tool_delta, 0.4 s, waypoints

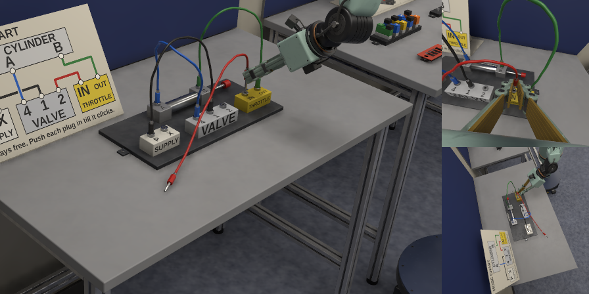R 161 857 1777, -57 66 49, 65 -1 76, 12. Camera 977, 4 52 85, 100 -8 0

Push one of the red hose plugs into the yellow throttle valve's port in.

R496500502500500500488
